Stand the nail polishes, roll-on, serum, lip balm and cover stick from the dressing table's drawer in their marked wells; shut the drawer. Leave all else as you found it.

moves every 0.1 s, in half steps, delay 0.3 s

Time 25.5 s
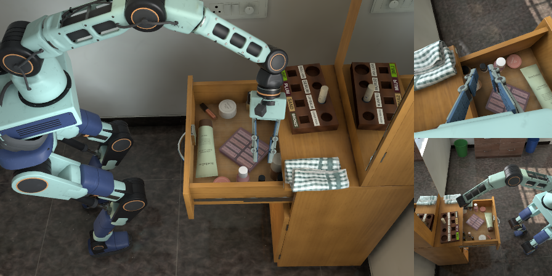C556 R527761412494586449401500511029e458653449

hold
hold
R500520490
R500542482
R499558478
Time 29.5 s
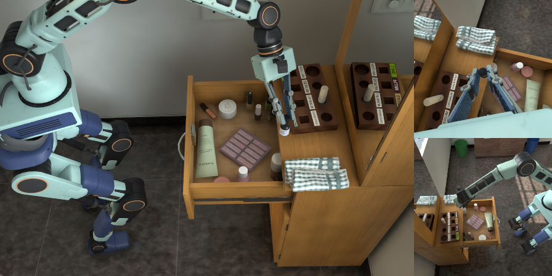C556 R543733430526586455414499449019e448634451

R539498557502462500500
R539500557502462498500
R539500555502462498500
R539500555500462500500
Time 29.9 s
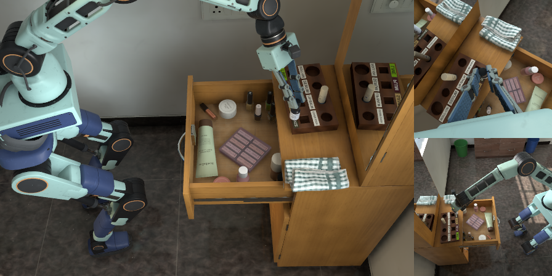C556 R552731442537586465432500427019e448634450

R539500557500460500500
R540502561502462500500
R542500563502462500500
R542504561502464500500
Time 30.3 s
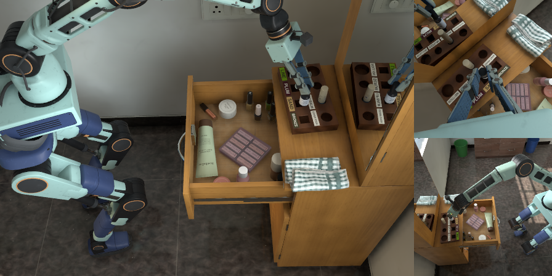C556 R560731454546586476455499411019e450637449

R536506552502466498500
R527508539502476498500
R516508525502490498500
R507506515502496500500
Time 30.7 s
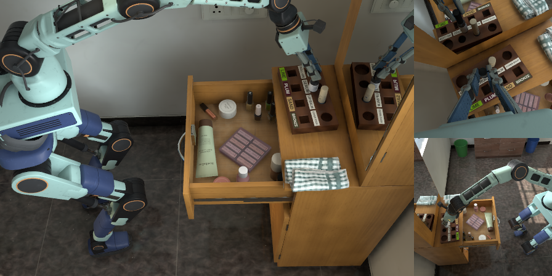C556 R569731467550586490481499402019e454644448

hold
R500500500500500500500
R500500500
hold
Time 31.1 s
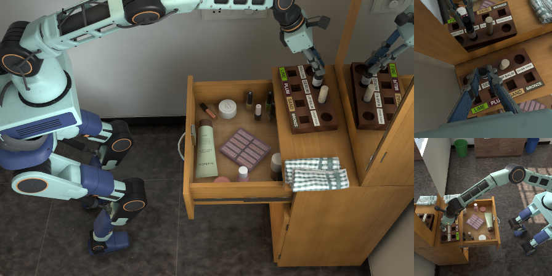C556 R572733472551586495490500401019e456649449

hold
R500502500
R502506502
R502510502
R500510502
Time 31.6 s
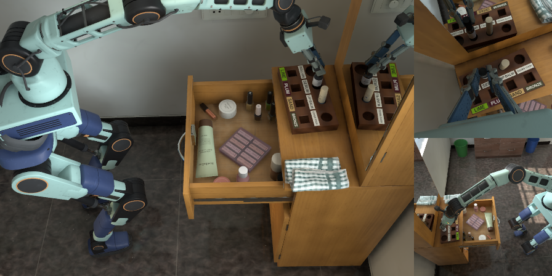C556 R572733472551586495489500401019e456649449

R500510500
R500510500
R500514500
R498514500
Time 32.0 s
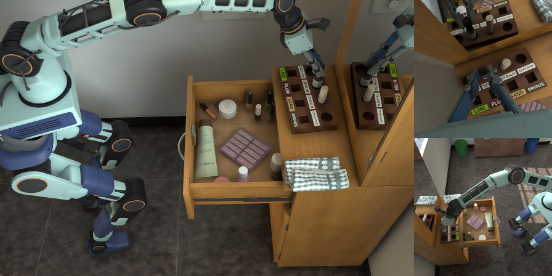C556 R572735472551586495489500401019e457651449

R498512500
R498510500
R500512502
R500512502
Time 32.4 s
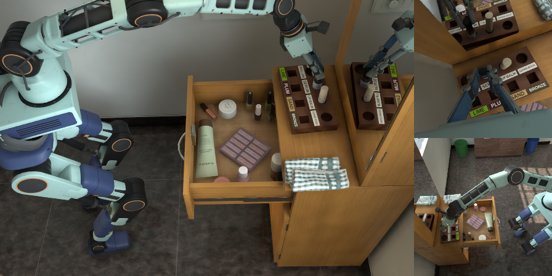C556 R572738472551586494489500401019e457652449

R500508502
R498508500
hold
hold
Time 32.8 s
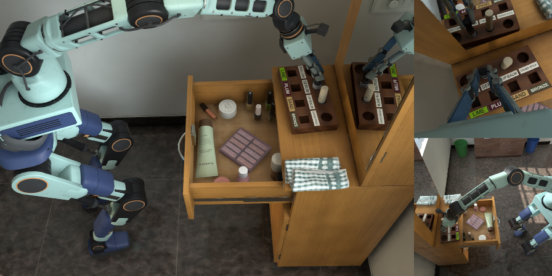C556 R572739472552585494489500401019e457653449

R500504500500500502512
R500500500500500500500
hold
hold
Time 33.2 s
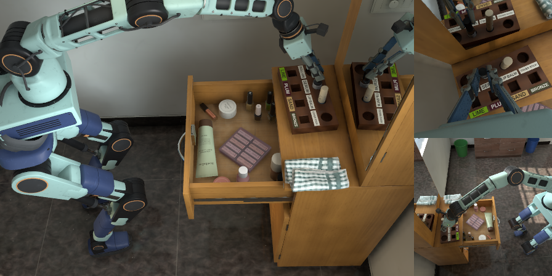C556 R572739472552585494489500401019e457652449

hold
R500500500
hold
hold
R482488502
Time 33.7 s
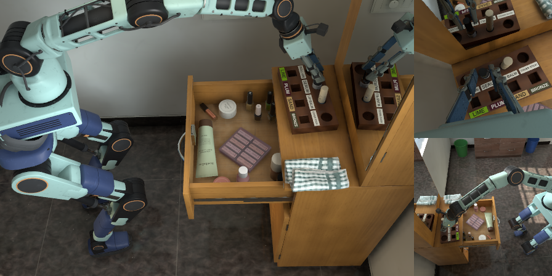C556 R572739472552585494489500401031e457652449

R462478502
R433476500500496500500
R409490497498492500497
R400514491500486500500e450420488
R401538489500482502500
